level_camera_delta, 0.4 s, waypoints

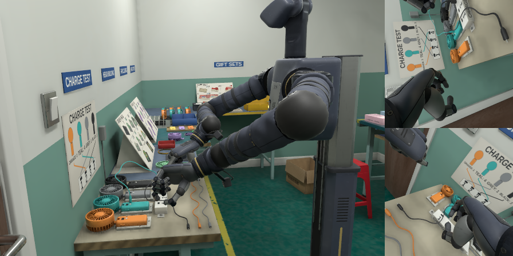R -59 402 1054, -17 98 -13, -90 -21 -39, 7, tips 18 31 106, 18 63 108, 6 43 74, -10 40 66, -22 39 59. L -104 379 794, -59 57 -57, 69 0 -72, 11, tips 17 -28 106, 18 -66 108, 6 -43 74, -10 -40 66, -21 -39 60. Base. Camera 521, -1 21 98, 100 3 0

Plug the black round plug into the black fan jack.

R520510430468520476499t500500500i500500500m500500500r500501500l501500500 L500500482500496500499t500500500i499500500m500500500r500500500l500499500 B500500500
